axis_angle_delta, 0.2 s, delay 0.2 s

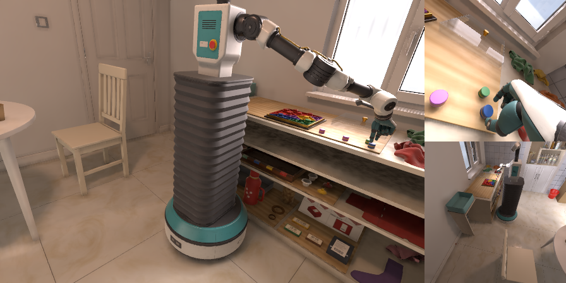R 344 -731 857, 2 0 -100, 96 -28 2, 25, tips 15 19 125, 15 74 126, 6 44 74, -10 40 66, -21 39 60. Base. Camera -940 -750 1215, 72 57 -40, 65 -76 7

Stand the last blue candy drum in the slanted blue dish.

position: 0.0 -0.1 -2.0; rotation: -0.02 0.90 0.44 0.1; gripper: 2.5; thumb: 0.0 0.0 0.0; index: 0.0 0.0 0.0; middle: 0.0 0.0 0.0; little: 0.0 0.0 0.0
base: 0.0 0.0 0.0
